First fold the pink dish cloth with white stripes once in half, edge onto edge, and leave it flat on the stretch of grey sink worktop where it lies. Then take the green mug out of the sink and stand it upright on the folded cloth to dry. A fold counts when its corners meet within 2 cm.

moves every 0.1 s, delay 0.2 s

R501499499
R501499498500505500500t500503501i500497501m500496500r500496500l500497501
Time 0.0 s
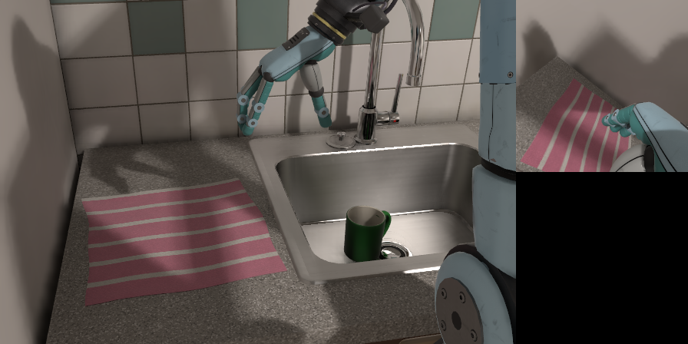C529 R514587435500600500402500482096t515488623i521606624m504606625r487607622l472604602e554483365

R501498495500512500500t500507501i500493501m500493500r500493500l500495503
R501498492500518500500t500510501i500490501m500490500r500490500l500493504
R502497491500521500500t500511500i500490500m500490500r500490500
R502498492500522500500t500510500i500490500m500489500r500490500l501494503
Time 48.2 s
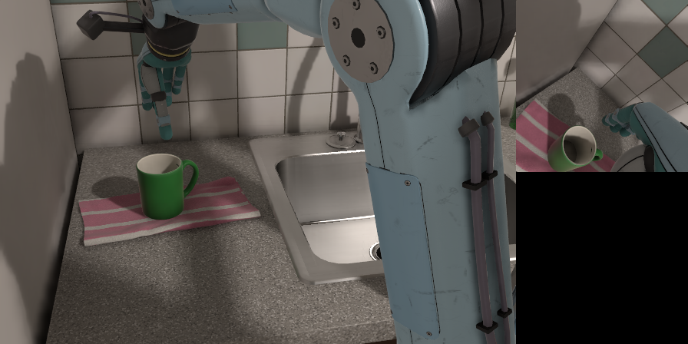C529 R464589446500600500466500594096t515488623i521606624m504606625r488607622l472604602e529526342

hold
hold
hold
hold
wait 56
done
